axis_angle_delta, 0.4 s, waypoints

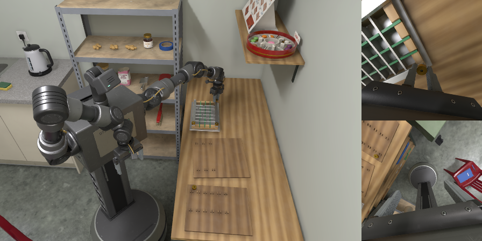R 288 -40 331, 0 0 -100, 0 -100 0, 110. L 31 897 63, 0 0 -100, -1 100 0, 25. Base. Camera 1005 -411 1268, -54 52 -66, 70 72 -1

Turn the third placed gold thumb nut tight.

right position: 0.0 0.0 0.0
left position: 0.0 0.0 0.1; rotation: 0.00 0.00 -1.00 49.4; gripper: 0.0
base: 0.0 0.0 0.0
